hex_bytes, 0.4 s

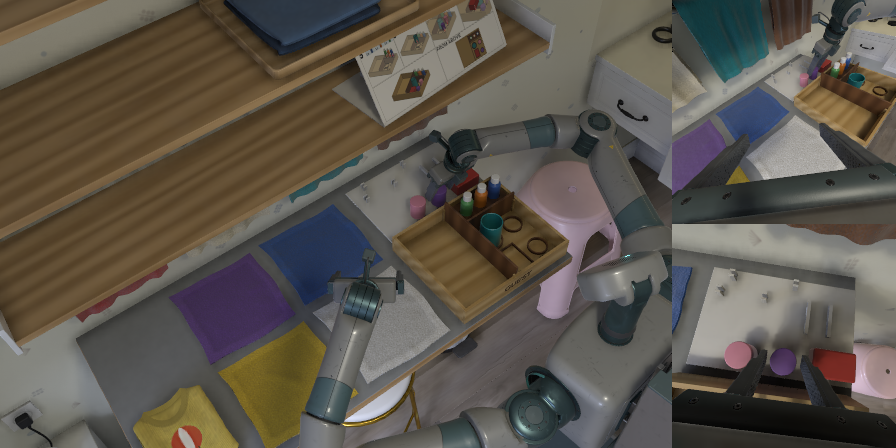R 163 1534 1344, -20 94 28, 82 0 57, 61. L -40 1358 937, 4 70 72, 100 0 -6, 128. Base. Camera 1588, -7 78 63, 100 8 0

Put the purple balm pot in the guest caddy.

8027FB8008008008008F0800800800800800800000800800800
